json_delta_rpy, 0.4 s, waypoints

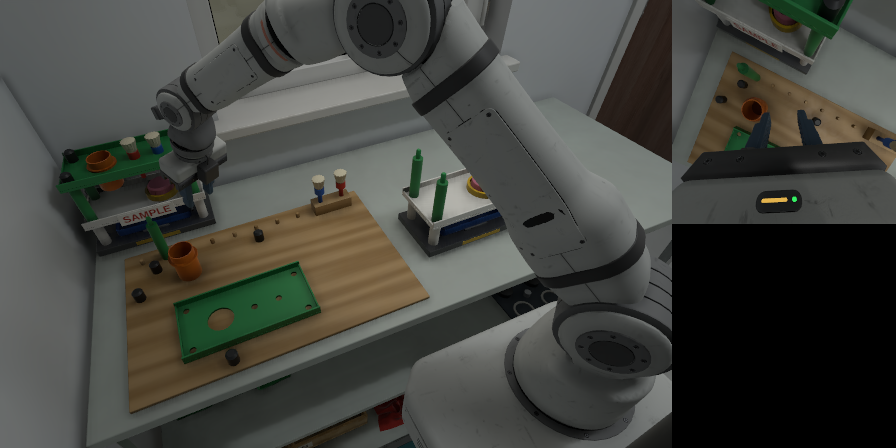R 610 412 184, 27 16 -95, 52 -86 1, 38. Base. Camera -70 375 674, 68 -25 -69, -38 -92 -5

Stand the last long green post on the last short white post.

{"arm": {"position": {"x": 44.1, "y": 113.3, "z": -28.7}, "rotation": {"roll": 3.1, "pitch": -4.1, "yaw": 7.7}}, "base": {"forward": -0.1, "left": 0.0, "turn_left": 0.0}}
